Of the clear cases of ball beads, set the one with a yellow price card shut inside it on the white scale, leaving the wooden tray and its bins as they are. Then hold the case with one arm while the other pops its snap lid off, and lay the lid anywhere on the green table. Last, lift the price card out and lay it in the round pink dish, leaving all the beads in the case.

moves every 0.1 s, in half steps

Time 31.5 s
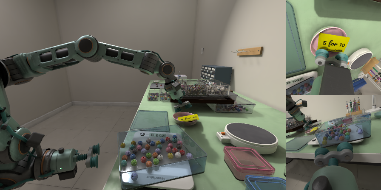C515 R468566323598500522522500402040e426488283 L543556388543589489587455479040e443489400

L450424502
L461440501
L473460502
L487482501
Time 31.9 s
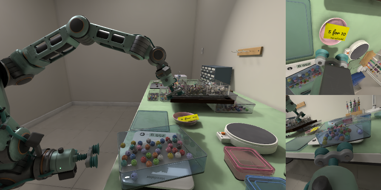C515 R468566323598500522522500402040e426488283 L535543388543590489587455479040e436472403

hold
hold
L500500500502500500500
hold
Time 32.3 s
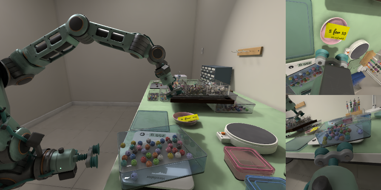C515 R468566323598501522522500402040e426488283 L534543388543590489587456479040e436472403

hold
hold
hold
hold
